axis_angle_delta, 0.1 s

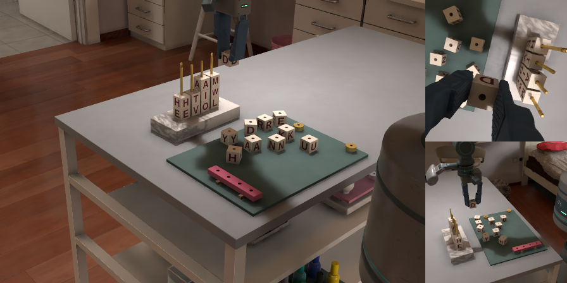R 653 13 208, -1 -1 -100, 100 6 -1, 29. Base. Camera -387 827 679, 70 -53 -47, -59 -81 2

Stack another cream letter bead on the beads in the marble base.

position: 4.7 2.6 1.0; rotation: 0.06 -0.29 0.95 2.6; gripper: 2.4
base: 0.0 0.0 0.0
